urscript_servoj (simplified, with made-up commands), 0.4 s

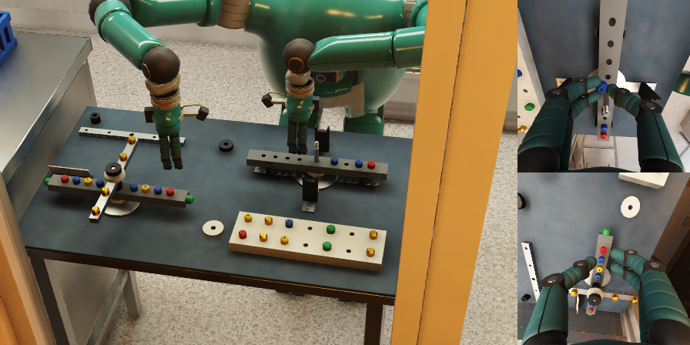R joints 128 78 -83 94 107 -94 32, 547 -265 153, 0 1 -100, 98 22 0, 19, tips 0 -19 146, 12 17 147, -12 17 147. L joints 139 43 -89 113 -72 77 -85, 398 -19 95, 2 0 -100, -100 1 -2, 6, tips 0 12 145, 12 -12 146, -12 -11 146. Torso joints 341. Base. Camera 1830 212 1303, -73 -17 -66, -19 98 -4
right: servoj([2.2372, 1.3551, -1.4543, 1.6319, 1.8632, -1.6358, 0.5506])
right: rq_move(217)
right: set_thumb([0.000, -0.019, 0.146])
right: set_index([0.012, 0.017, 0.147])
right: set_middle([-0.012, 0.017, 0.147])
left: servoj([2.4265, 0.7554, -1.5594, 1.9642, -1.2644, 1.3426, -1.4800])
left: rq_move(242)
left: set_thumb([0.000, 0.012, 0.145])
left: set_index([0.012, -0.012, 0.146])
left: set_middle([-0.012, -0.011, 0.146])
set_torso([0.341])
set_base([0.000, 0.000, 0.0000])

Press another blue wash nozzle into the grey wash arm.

right: rq_move(216)
right: set_index([0.012, 0.018, 0.147])
left: servoj([2.4052, 0.7373, -1.5710, 1.9936, -1.2942, 1.3168, -1.4383])
left: rq_move(255)
left: set_thumb([0.000, 0.002, 0.141])
left: set_index([0.012, -0.004, 0.143])
left: set_middle([-0.012, -0.004, 0.143])
set_base([0.000, 0.000, 0.0002])
